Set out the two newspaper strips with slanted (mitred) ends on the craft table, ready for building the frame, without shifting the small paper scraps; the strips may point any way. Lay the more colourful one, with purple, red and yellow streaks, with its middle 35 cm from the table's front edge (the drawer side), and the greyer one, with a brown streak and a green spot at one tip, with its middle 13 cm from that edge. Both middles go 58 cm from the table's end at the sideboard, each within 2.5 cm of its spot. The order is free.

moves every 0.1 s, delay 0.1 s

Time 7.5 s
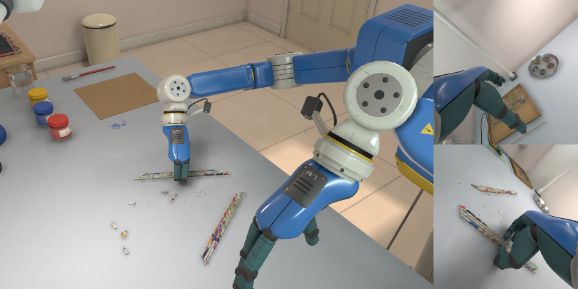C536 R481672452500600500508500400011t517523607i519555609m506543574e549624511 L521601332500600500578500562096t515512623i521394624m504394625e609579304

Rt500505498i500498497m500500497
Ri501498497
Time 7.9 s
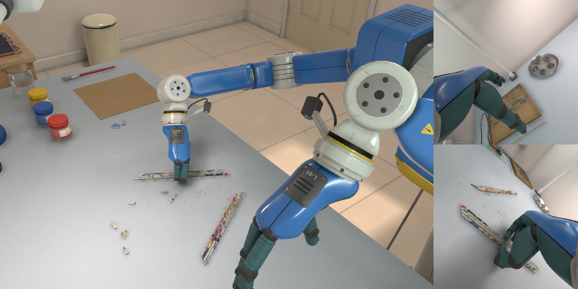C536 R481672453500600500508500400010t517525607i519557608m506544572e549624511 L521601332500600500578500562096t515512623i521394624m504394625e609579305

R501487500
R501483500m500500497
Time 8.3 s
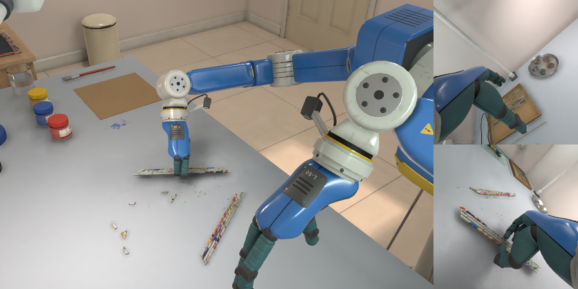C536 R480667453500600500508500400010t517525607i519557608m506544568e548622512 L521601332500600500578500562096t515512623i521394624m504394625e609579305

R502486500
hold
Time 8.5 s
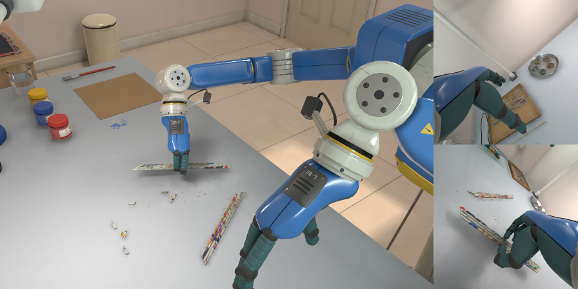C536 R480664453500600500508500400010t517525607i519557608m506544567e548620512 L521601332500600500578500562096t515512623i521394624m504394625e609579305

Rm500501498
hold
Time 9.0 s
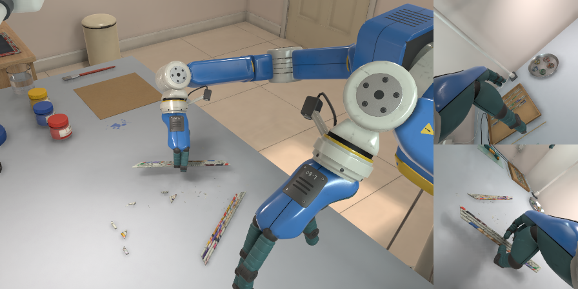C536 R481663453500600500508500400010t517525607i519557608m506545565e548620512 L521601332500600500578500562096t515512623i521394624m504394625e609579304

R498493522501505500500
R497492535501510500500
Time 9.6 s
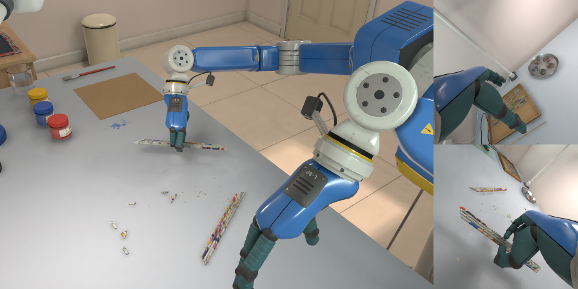C536 R477660475501600500486500401010t517525607i519557608m506545564e556617520 L522601332500600500578500562096t515512623i521394624m504394625e609579304

R495503546501515501500
R496506540501514501500e510497507
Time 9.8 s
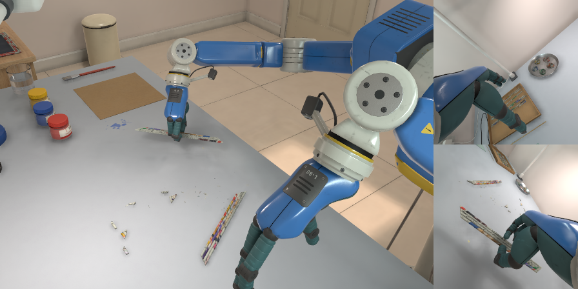C536 R476660486501600499475499403010t517525607i519557608m506545564e559617522 L521601332500600500578500562096t515512623i521394624m504394625e609579304

R497511533501512500500
R497515525500509500500
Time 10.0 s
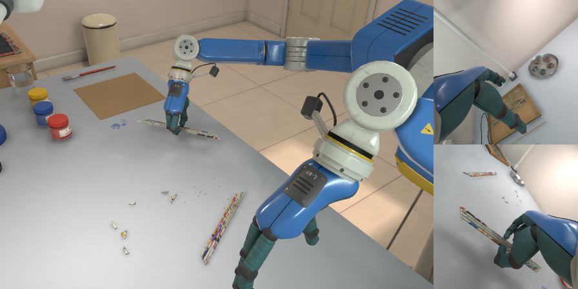C536 R474662494500600500465500406010t517525607i519557608m506545564e561616523 L521601332500600500578500562096t515512623i521394624m504394625e609579304

R499517515500506500500
R500516506
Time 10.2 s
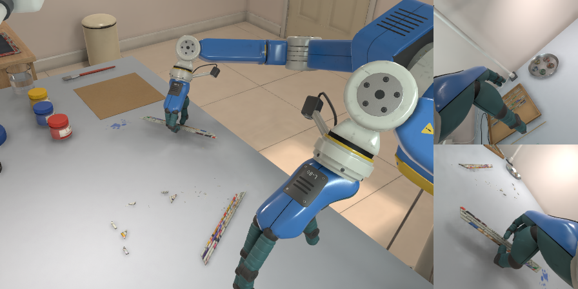C536 R474666498500600499460500409010t517525607i519557608m506545564e562618522 L522601332500600500578500562096t515512623i521394624m504394625e609579304

R501512501501501500500
R501508500
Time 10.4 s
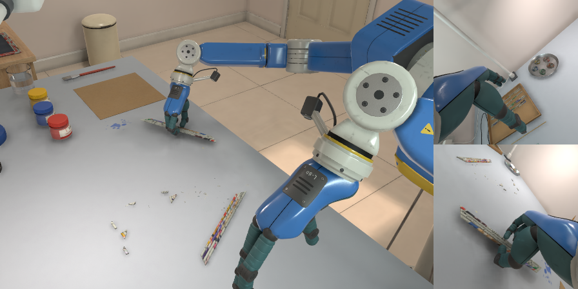C536 R474670499501600499458500409010t517525607i519557608m506545564e562619522 L521601332500600500578500562096t515512623i521394624m504394625e609579304

R501504500
hold
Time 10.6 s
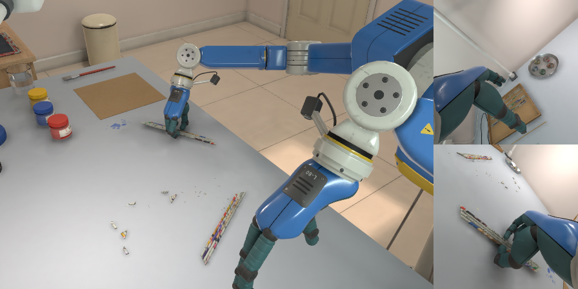C536 R474672499501600500458500409010t517525607i519557608m506545564e562620522 L521601332500600500578500562096t515512623i521394624m504394625e609579304

hold
Ri500497499
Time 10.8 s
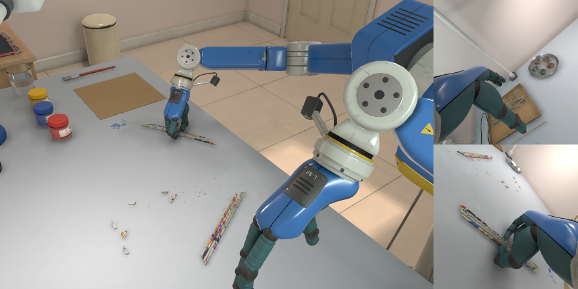C536 R474672499501600500458500409010t517525607i519557608m506545564e562620522 L522601332500600500578500562096t515512623i521394624m504394625e609579304

Rt500501500i500499500
Rt500499500i500501500
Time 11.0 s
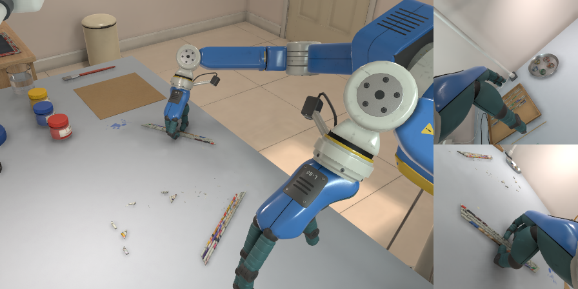C536 R474672499501600500458500409010t517525607i519557608m506545564e562620522 L522601332500600500578500562096t515512623i521394624m504394625e609579304

R501498500t500496501i500504500
Rt499494500i499507499m500500501
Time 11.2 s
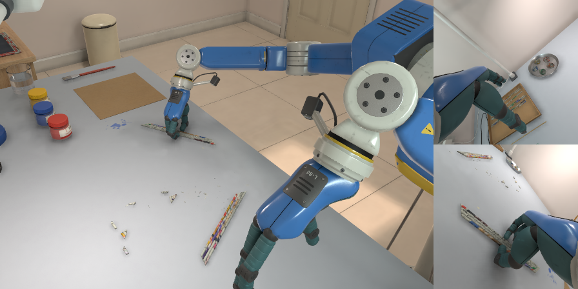C536 R474672499501600500458500409011t517525607i519557608m506545564e562620522 L522601332500600500578500562096t515512623i521394624m504394625e609579304

R501497500499501501500t498492500i498515499m500499505
R502491500t499497499m500500506
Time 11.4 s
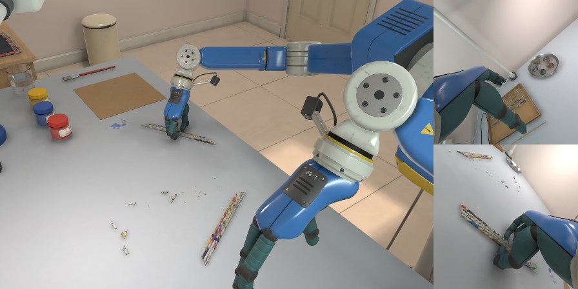C536 R473672499501600500458500409017t517521607i518562608m506545565e562620522 L521601332500600500578500562096t515512623i521394624m504394625e609579304

R503484498500499500500t501502499m500500506
R505477489501494500500m500500505
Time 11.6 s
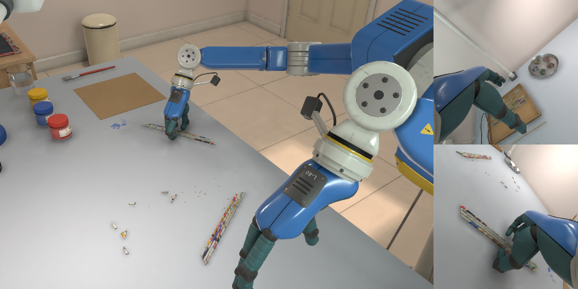C536 R474670499500600499457499410025t516518607i517571607m506544569e562619522 L521601332500600500578500562096t515512623i521394624m504394625e609579304

R508476479500489500500
R511481471500484500500t500501500
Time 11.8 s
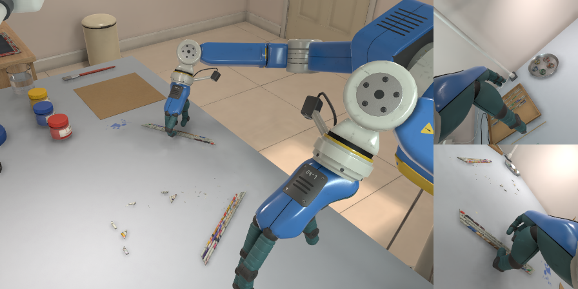C536 R475665496500600500462500407022t517521606i517573607m506544572e562617523 L521601332500600500578500562096t515512623i521394624m504394625e609579304

R513487467500482500500m500500501
R514493465500481500500
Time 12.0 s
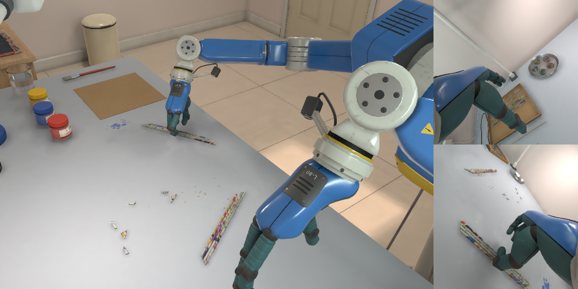C536 R477662490500600500474500403022t517521606i517573607m506544573e560617522 L521601332500600500578500562096t515512623i521394624m504394625e609579304

R514495465500481500500
R514496464499481500500e489499494
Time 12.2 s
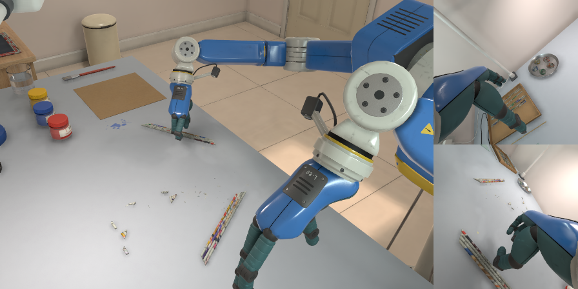C536 R480661483500600500488500401022t517521606i517573607m506544574e559617521 L521601332500600500578500562096t515512623i521394624m504394625e609579304

R514497464499481500500
R514498464500481500500
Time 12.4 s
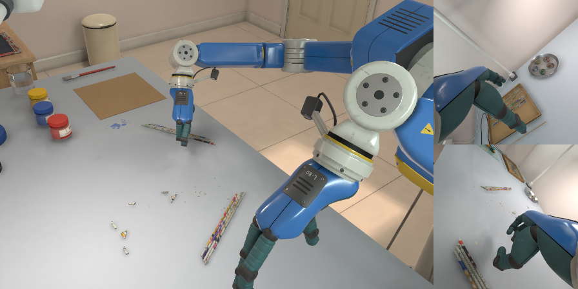C536 R483661475500600500502500400022t517521606i517573607m506544574e556617520 L521601332500600500578500562096t515512623i521394624m504394625e609579304

R514498464500481500500
R515498464500480500500
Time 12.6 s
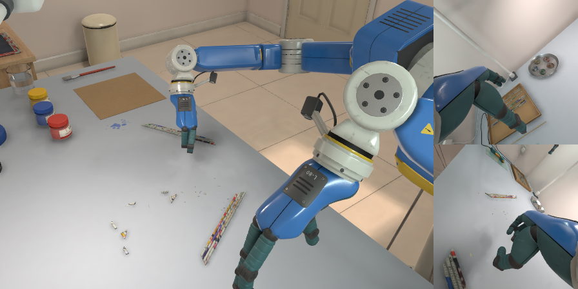C536 R485661468500600500516500401022t517521606i517573607m506544574e553617518 L521601332500600500578500562096t515512623i521394624m504394625e609579304

R514498465499481500500
R514498464499481500500
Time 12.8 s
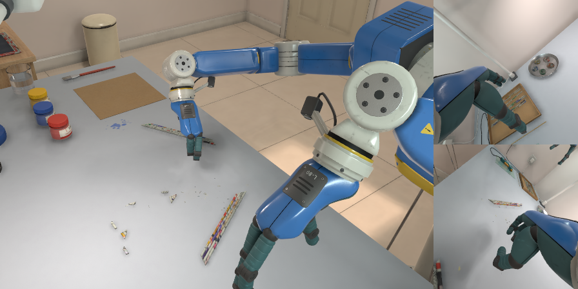C536 R488661460500600500530500405022t517521606i517573607m506544574e550618515 L521601332500600500578500562096t515512623i521394624m504394625e609579304

R514499464500481500500
R514499464500481500500
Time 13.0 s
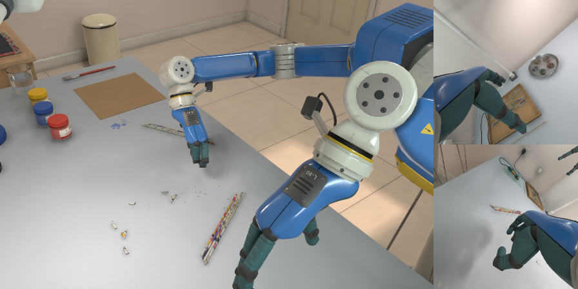C536 R491661453500600500543500410022t517521606i517573607m506544574e547619512 L521601332500600500578500562096t515512623i521394624m504394625e609579305

R514498465500481500500
R514498465499481500500
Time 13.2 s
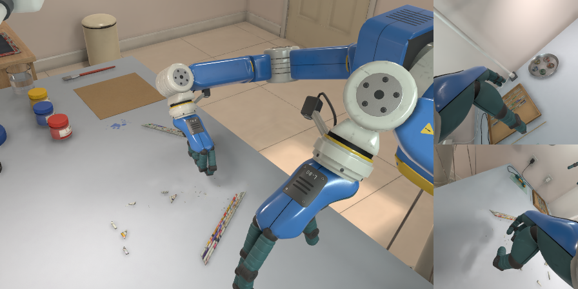C536 R494661445500600500555500417022t517521606i517573607m506544574e543620507 L521601332500600500578500562096t515512623i521394624m504394625e609579305

R514498465499482500500
R514499465500482500500
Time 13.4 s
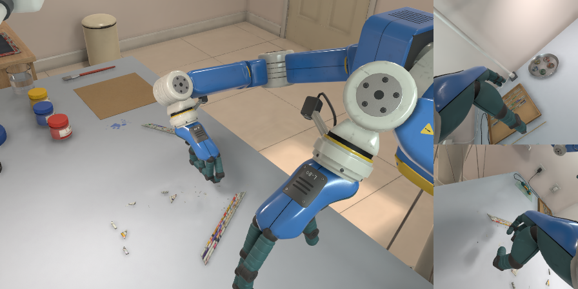C536 R497661438500600500566500425022t517521606i517573607m506544574e539622503 L521601332500600500578500562096t515512623i521394624m504394625e609579305

R514499464500481500500
R513500465500482500500
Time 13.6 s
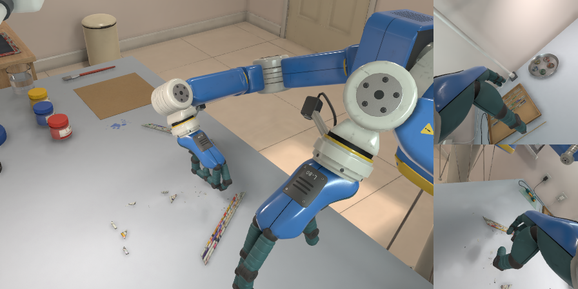C536 R499661430500600500576500435022t517521606i517573607m506544574e536623497 L521601332500600500578500562096t515512623i521394624m504394625e609579305

R512501469500484500500e484499476
R512503472500485500500e485494480
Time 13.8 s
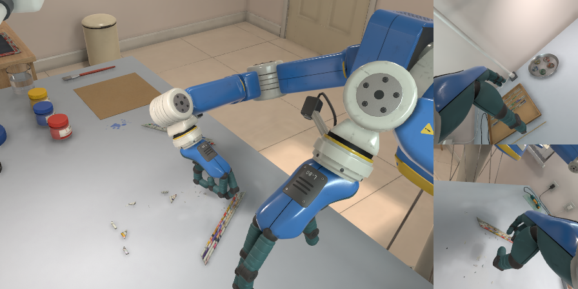C536 R502661423500600500584500445022t517521606i517573607m506544574e532624491 L521601332500600500578500562096t515512623i521394624m504394625e609579305

R510504478499487500500e488497482
R508507481499491500500
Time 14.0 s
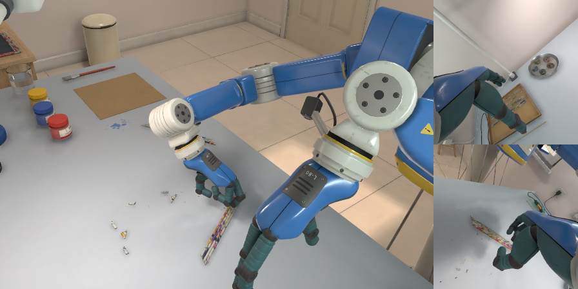C536 R504663418500600500589500454022t517521606i517573607m506544574e530623488 L521601332500600500578500562096t515512623i521394624m504394625e609579305

R506509486500494500500
R504509492
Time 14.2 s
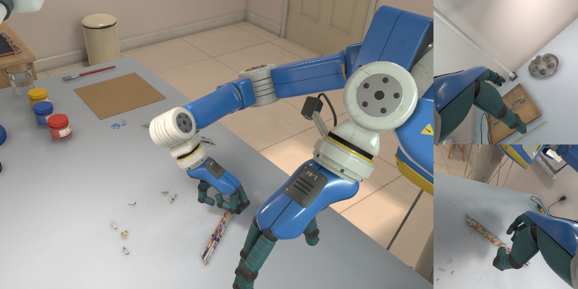C536 R506664414500600500591500460022t517521606i517573607m506544574e529624484 L521601332500600500578500562096t515512623i521394624m504394625e609579305

R502507497
R502504500
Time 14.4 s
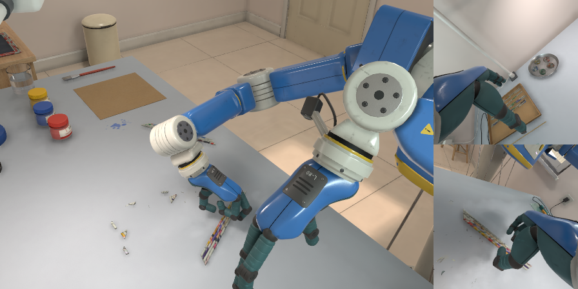C536 R506667413500600500592500461022t517521606i517573607m506544574e529625484 L521601332500600500578500562096t515512623i521394624m504394625e609579305

hold
hold
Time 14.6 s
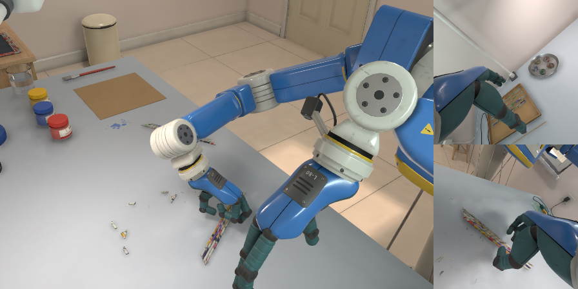C536 R506668413500600500592500461022t517521606i517573607m506544574e529625484 L521601332500600500578500562096t515512623i521394624m504394625e609579305

hold
R500502500500499501500
R499506500
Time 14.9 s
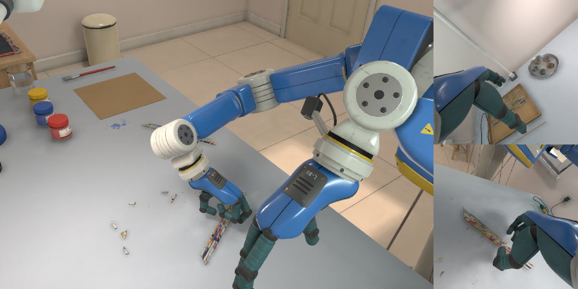C536 R506668413500600500592500461022t517521606i517573607m506544574e529625484 L521601332500600500578500562096t515512623i521394624m504394625e609579305

R499508500
R500507500
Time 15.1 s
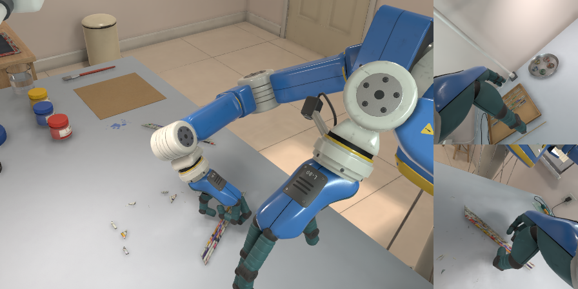C536 R506670413500600500593500462022t517521606i517573607m506544574e529626483 L521601332500600500578500562096t515512623i521394624m504394625e609579305

R501505500
R502502499
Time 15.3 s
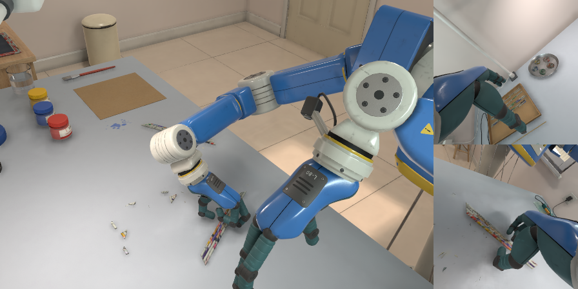C536 R505671413500600500592500462022t517521606i517573607m506544574e529626483 L521601332500600500578500562096t515512623i521394624m504394625e609579305

hold
R501499500
